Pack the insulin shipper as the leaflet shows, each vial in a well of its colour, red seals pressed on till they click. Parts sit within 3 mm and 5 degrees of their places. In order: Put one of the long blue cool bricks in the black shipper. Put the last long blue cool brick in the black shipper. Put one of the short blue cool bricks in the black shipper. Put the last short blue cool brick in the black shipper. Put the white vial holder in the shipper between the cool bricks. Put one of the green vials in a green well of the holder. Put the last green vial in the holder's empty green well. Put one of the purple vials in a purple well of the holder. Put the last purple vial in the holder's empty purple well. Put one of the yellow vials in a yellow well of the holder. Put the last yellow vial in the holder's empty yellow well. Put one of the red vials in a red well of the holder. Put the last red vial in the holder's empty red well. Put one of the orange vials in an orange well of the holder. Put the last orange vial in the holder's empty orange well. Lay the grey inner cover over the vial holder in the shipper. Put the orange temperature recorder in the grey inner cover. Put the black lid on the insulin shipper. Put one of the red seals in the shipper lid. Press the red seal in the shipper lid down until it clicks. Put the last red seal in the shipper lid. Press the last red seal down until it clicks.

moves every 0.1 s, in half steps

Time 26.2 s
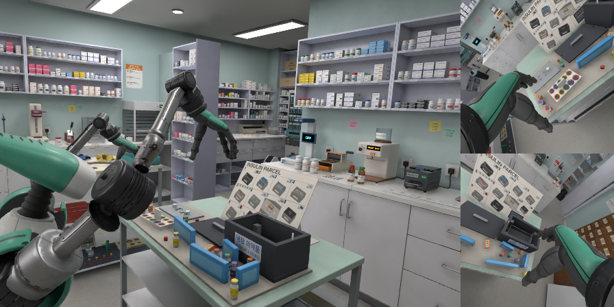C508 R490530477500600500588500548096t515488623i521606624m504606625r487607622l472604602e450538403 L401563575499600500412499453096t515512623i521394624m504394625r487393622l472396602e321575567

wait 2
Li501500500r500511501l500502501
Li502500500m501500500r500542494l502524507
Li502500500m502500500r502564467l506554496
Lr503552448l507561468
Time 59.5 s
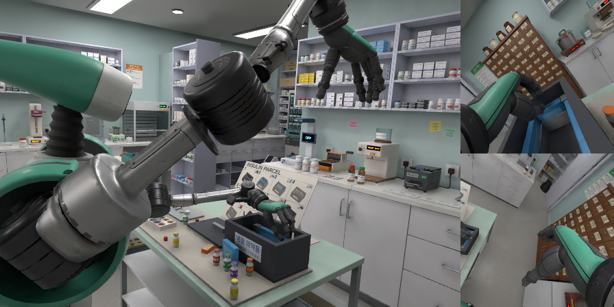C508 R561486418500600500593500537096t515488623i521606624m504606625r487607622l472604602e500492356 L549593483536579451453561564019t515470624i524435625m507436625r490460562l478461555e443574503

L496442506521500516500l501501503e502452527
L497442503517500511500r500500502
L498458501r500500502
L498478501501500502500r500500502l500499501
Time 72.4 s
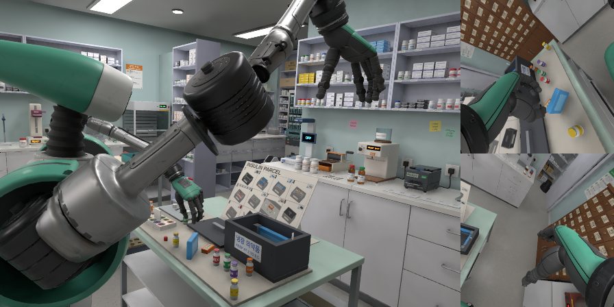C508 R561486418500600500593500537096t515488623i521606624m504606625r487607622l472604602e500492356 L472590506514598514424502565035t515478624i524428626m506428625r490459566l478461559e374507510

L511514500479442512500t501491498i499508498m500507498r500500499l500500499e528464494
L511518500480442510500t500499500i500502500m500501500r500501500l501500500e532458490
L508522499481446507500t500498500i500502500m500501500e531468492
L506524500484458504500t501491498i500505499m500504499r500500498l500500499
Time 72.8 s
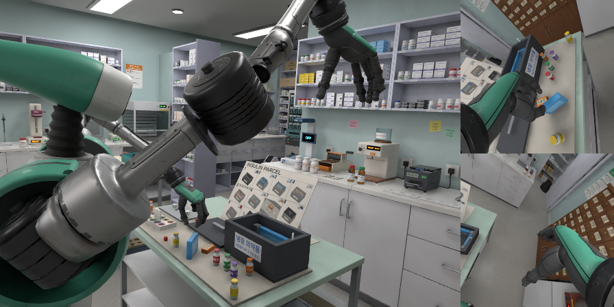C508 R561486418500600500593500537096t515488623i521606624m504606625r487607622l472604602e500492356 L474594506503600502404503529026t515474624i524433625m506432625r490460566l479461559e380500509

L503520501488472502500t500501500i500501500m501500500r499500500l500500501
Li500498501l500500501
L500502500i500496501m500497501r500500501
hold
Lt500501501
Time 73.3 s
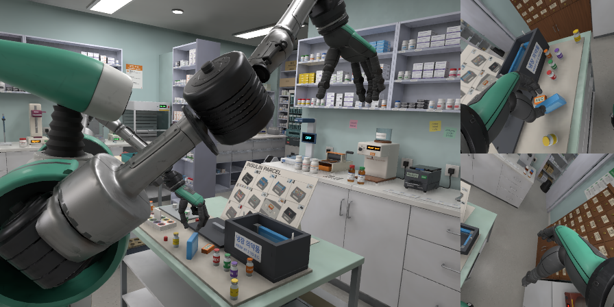C508 R561486418500600500593500537096t515488623i521606624m504606625r487607622l472604602e500492356 L474597506502600499402503520027t515475624i523432626m506432625r490460566l479461560e383498509

L500510500
L500534500
L500550500500498500500
L500546500
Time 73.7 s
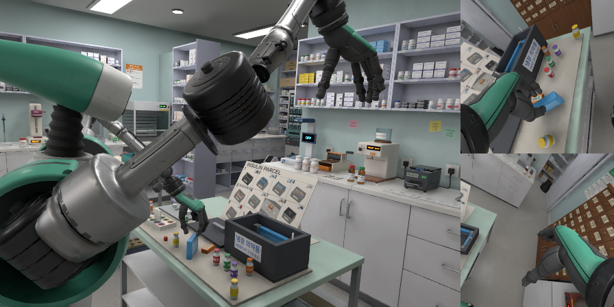C508 R561486418500600500593500537096t515488623i521606624m504606625r487607622l472604602e500492356 L474603506502600499402502520028t515475625i523432625m506431625r490460566l479461560e387500511

L500530500
L499512498
hold
hold
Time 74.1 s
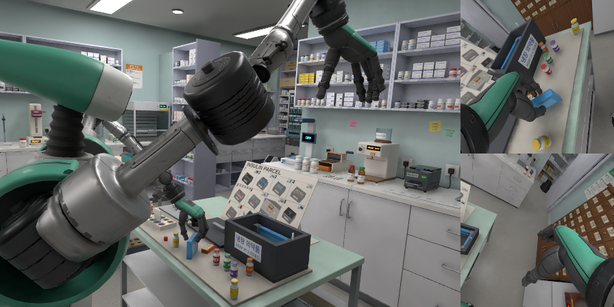C508 R561486418500600500593500537096t515488623i521606624m504606625r487607622l472604602e500492356 L474607506502600499402503519028t515475625i523432625m506431625r490460566l479461560e389501513

hold
Lt500494500i500505500m500504500
Lt500489500i500510500m500510500
Lt500496499i500501500m500501500
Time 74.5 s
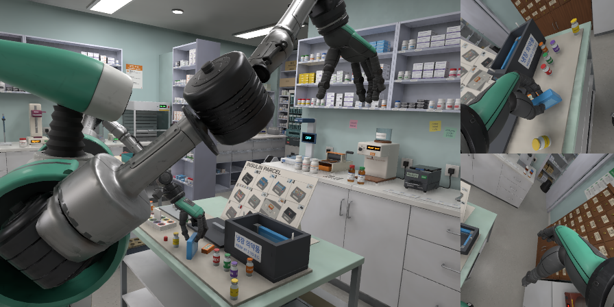C508 R561486418500600500593500537096t515488623i521606624m504606625r487607622l472604602e500492356 L474607506502600499402503519016t515469625i524438626m506437625r490460566l479461560e389501513

Lt501491498i500504499m500504499r500500498l500500498
L500500500t501486495i499506497m500506497r500500497
Lt502482494i499510497m500509497l501500497
Lr500500497
Lr500500497l501499497
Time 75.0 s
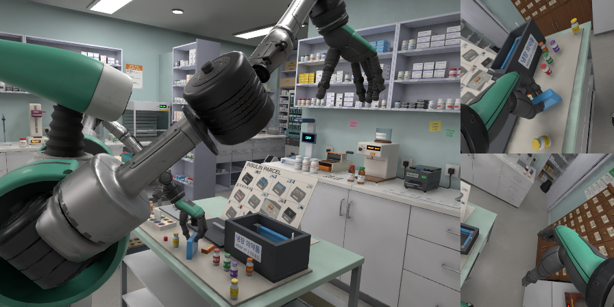C508 R561486418500600500593500537096t515488623i521606624m504606625r487607622l472604602e500492356 L474607506502600499402503519013t515466624i524438625m506438625r490460563l479461557e389502513

L500492500r500500497
L500478500r500500497l500500498
L500454500r500500497l500500498
L502418499500502500500e461474470
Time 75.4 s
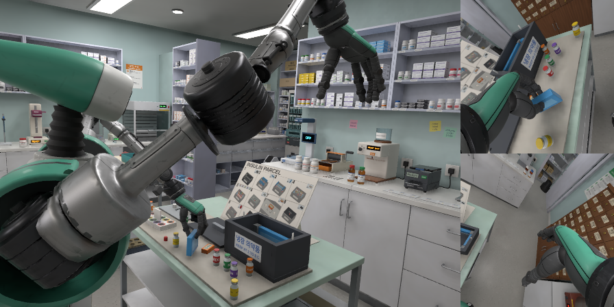C508 R561486418500600500593500537096t515488623i521606624m504606625r487607622l472604602e500492356 L474602506503600499402503519013t515466624i524438625m507438625r490460559l479460554e386500511

L513394499503506501500r500499498l500499498e462472467
L537386501506516504500e485486484
L564396506509526507500e521510516
L590418511512536510500r499499499l500499499e563522536
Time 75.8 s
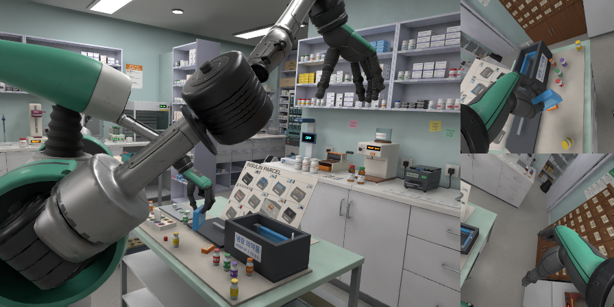C508 R560486417500600500593500537096t515488623i521606624m504606625r487607622l472604602e500492356 L482579507500600503405499531013t515466624i524438625m507438625r491459558l479459552e383497508

L604438516516542509500e600514533
L611456516518544508500e620502517
L615464510519546506500r500499499l500500499e629506507
L618484506520550503500e631530506
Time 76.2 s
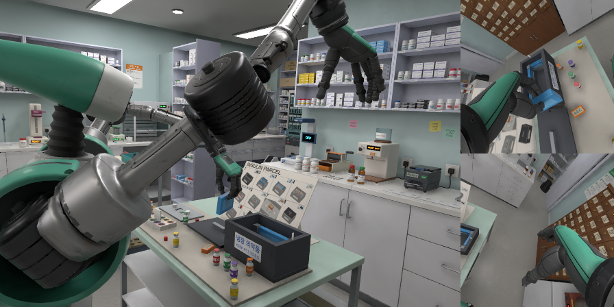C508 R561486418500600500593500537096t515488623i521606624m504606625r487607622l472604602e500492356 L505569511496598517420486559013t515466624i524438625m507438625r490458557l478458551e408499513

L612506509520548501500e624550504
L578532509515534499500
L543544505507518497500
L515528501
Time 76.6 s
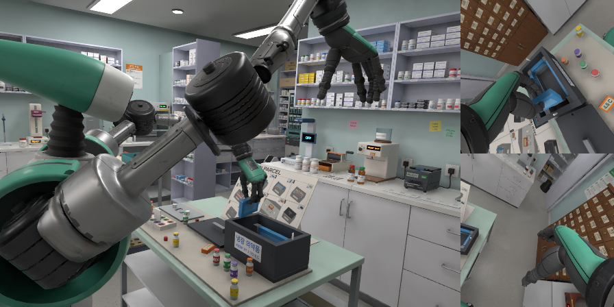C508 R561486418500600500593500537096t515488623i521606624m504606625r487607622l472604602e500492356 L523574514500596528438478575013t515466624i524438625m507438625r490458556l478458551e428507513

L502508499501502497500
L497498499
hold
L500502500502500499500
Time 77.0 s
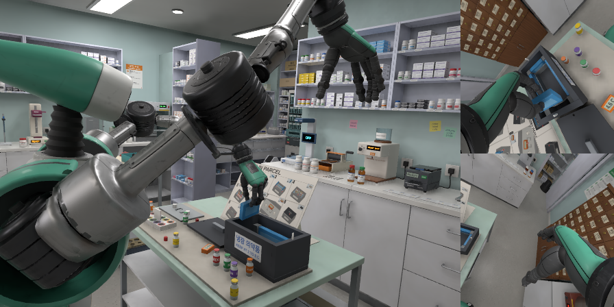C508 R561486418500600500593500537096t515488623i521606624m504606625r487607622l472604602e500492356 L523575513501596528438479576013t515466624i524438625m507438625r490458556l478458551e429508513

L500522504
L498540507504498500500
L497550508507498502500
L496548506506498500500
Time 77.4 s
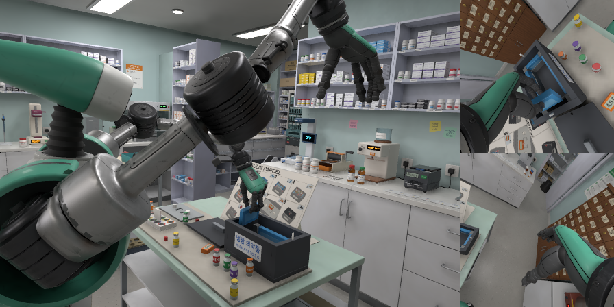C508 R561486418500600500593500537096t515488623i521606624m504606625r487607622l472604602e500492356 L523583515500595531438476574013t515466624i524438625m507438625r490458556l478458551e430509513

L494530500504498500500
L493512498503498503500
L503508503497498514500
L514516508488500526500
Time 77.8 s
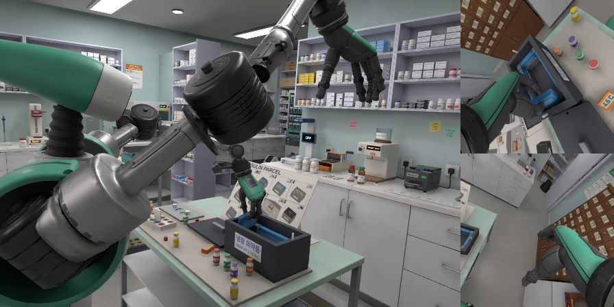C508 R561486418500600500593500537096t515488623i521606624m504606625r487607622l472604602e500492356 L522588516496595532438472573013t515466624i524438625m507438625r490458556l478458551e432511513

L517524506488500524500e557542487
L515528505492500518500
L505522507
L500514504
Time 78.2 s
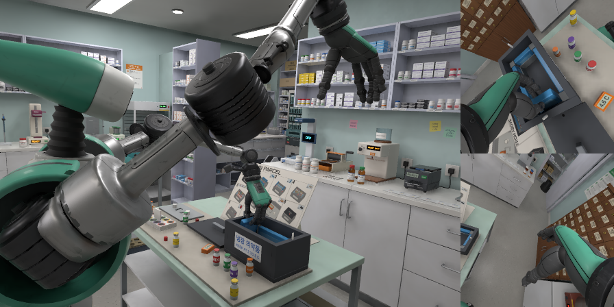C508 R561486418500600500593500537096t515488623i521606624m504606625r487607622l472604602e500492356 L524593517482595526442469575013t515466624i524438625m507438625r490458556l478458551e442518510

L498510501
L498508501
L500506500
hold
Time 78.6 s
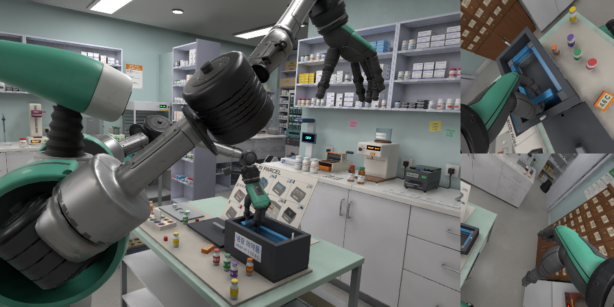C508 R561486418500600500593500537096t515488623i521606624m504606625r487607622l472604602e500492356 L524595517483595526442469575013t515466624i524438625m507438625r490458556l478458551e443519510

hold
Lm499508496r500499500
L499498498501500502500t501488496i499506498m499506497
L499496498504500505500t500496499i500502499m500502499
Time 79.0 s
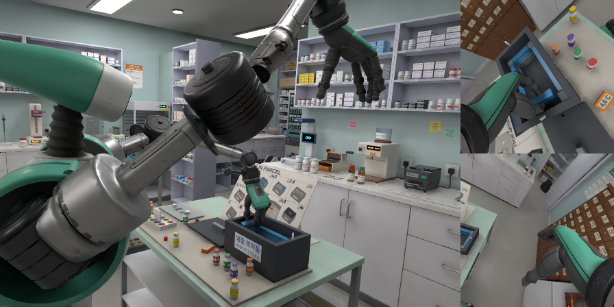C508 R561486418500600500593500537096t515488623i521606624m504606625r487607622l472604602e500492356 L524595517482595526442468575013t515466624i524438625m506438625r490457556l478458551e443519510

L501496497510500509500t500501500i500499500m501499500r500501500
L503494497519500516500t500501500i500499500m501499500e528496479
L503496497526500524500t500501500i500498500m500498500e533520481
L497494499527500522500i500499500e522528491
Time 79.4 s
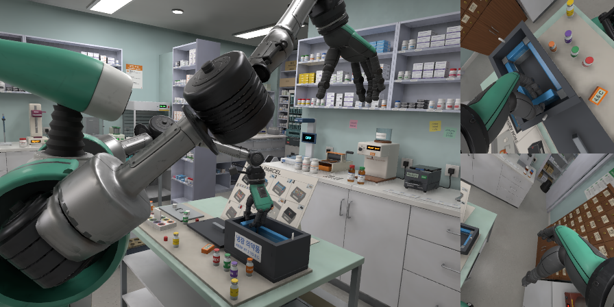C508 R561486418500600500593500537096t515488623i521606624m504606625r487607622l472604602e500492356 L524594517471588538447453570017t515468624i524436625m507436625r490458556l478458551e448520507

L493496503518500513500m499500500
Lt500502500r500501502l500501501
Lr500501506l501502505
L500500500t500503500r500501506l500501504
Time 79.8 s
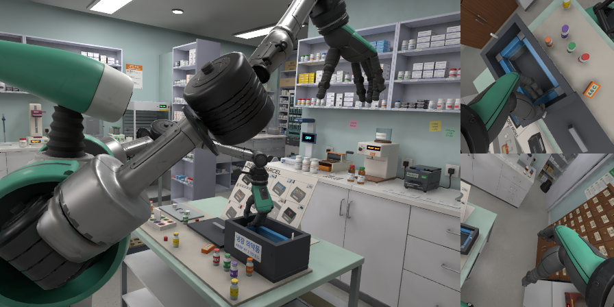C508 R561486418500600500593500537096t515488623i521606624m504606625r487607622l472604602e500492356 L523594518467583544450444566018t515469624i524435625m506436625r490459558l478460552e449522506

Lm500499500l501502504
L502494499r500500502l500501504
L504468499494500496500r500500502
L506440498491500493500r500500502
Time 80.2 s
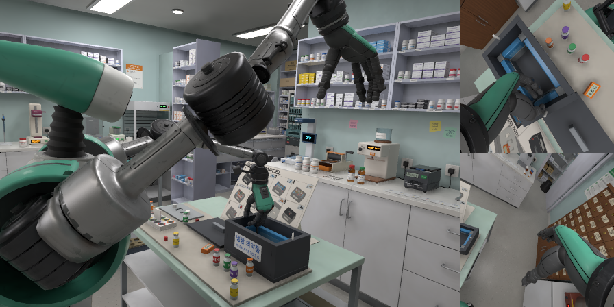C508 R561486418500600500593500537096t515488623i521606624m504606625r487607622l472604602e500492356 L524591518468584543450446567020t515471624i524435625m506435625r490459563l478461558e449521506

L502426499492500495500r500500502l501500502
L499428498r500500502
L499440498
L500458500
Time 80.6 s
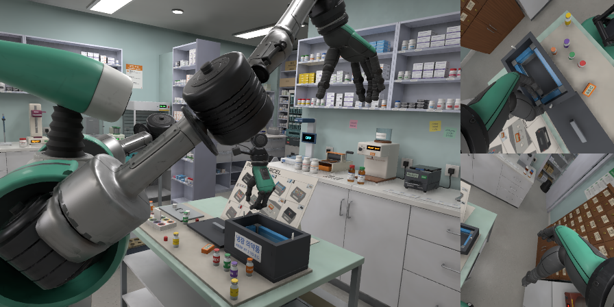C508 R561486418500600500593500537096t515488623i521606624m504606625r487607622l472604602e500492356 L524576517470587540448450569021t515471624i524435625m506435625r490459565l479461560e447516506

L500480500
hold
hold
hold
L498498501
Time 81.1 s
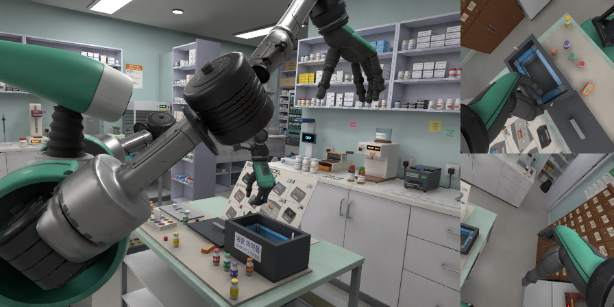C508 R561486418500600500593500537096t515488623i521606624m504606625r487607622l472604602e500492356 L524574517470587540448450569021t515471624i524435625m506435625r490459566l479461560e447515506

L496496506503498501500
L492492512504496500500
L487490518506494500500
L483486523507490502500
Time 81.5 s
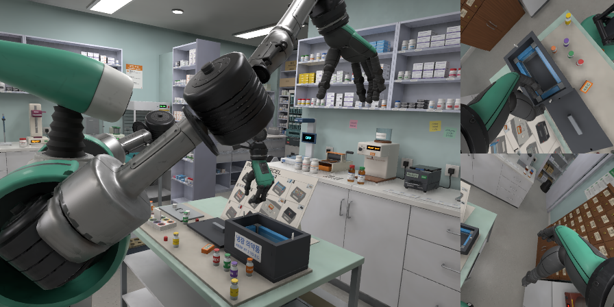C508 R561486418500600500593500537096t515488623i521606624m504606625r487607622l472604602e500492356 L523573520468585542447448566021t515471624i524435625m506435625r490459566l479461560e446514506

L478482532510486503500e485480501
L472478539511484502500e480468499
L467474543511482502500e475470501
L461472549513480501500e471470502
